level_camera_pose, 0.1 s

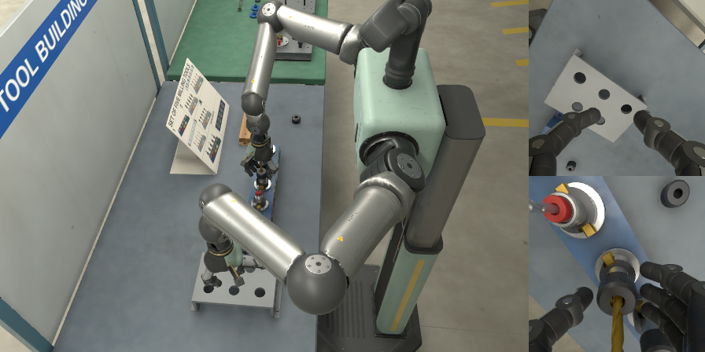R -67 1200 1062, 0 100 -1, -84 0 55, 46, tips 0 -33 144, 23 31 146, 0 31 146, -23 31 146. L -144 1031 556, -1 100 0, -90 -1 -44, 32, tips 0 26 145, 23 -103 129, 0 -24 146, -23 -102 129. Base. Camera 1346, -4 75 66, 100 5 0
R483800516500600499416500555046t500500500i500500500m500500500r500500500 L464758389499600500410499456032t500500500i500500500m500500500r500500500 B500500500

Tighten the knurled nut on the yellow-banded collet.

R483800516500600499416501555046
